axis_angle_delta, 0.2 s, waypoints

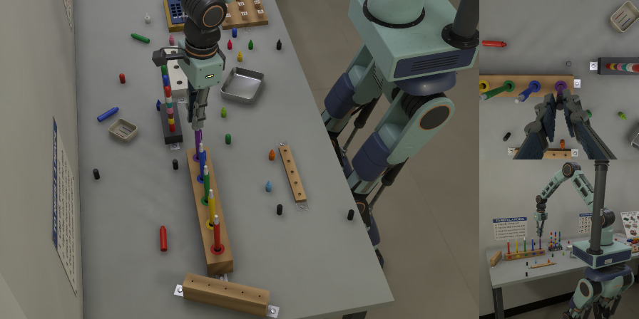R 562 185 965, 12 2 -99, 22 -98 0, 13. Base. Camera 696 1126 1921, -16 -63 -76, -97 24 0

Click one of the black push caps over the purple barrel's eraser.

position: 0.1 0.0 -0.2; rotation: -0.22 0.98 0.00 1.7; gripper: 0.0
base: 0.0 0.0 0.0
